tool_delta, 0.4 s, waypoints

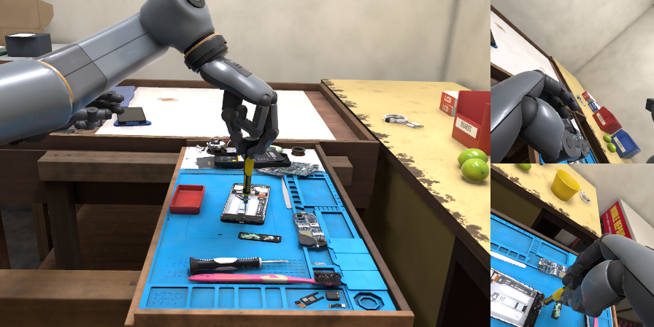R 13 222 654, 1 100 -3, 97 -2 -25, 4, tips 16 35 123, 24 57 125, 6 54 124, -14 43 56. L -221 193 743, 100 2 -6, -6 5 -100, 43, tips 17 -17 124, 26 -76 125, 6 -76 125, -13 -40 67. Camera 353, 1 36 93, 100 -3 0

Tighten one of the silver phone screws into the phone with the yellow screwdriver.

R501498500498502397496t502511496i500493497m500494497r500500500 L500501500t500500500i500500500m500500500r500500500
